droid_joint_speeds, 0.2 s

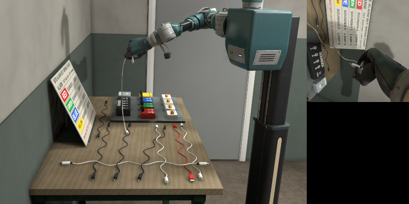R joints 86 103 -100 137 19 -63 22, 415 -450 280, 22 -75 -63, 96 28 0, 1, tips 18 34 106, 19 56 108, 7 44 66, -10 42 59, -22 40 54. Torso joints 805. Base. Camera 774 1261 591, -26 -92 -29, -97 26 3

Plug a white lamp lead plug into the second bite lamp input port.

[-0.36, 0.20, -0.58, 0.05, -1.11, -0.04, 0.79, 1.00, 0.000, 0.000, 0.000, 0.000, 0.000, 0.000, 0.000, 0.000, 0.000, 0.000, 0.000, 0.000, 0.000, 0.000, 0.000, 0.000, 0.000, 0.000, 0.00]
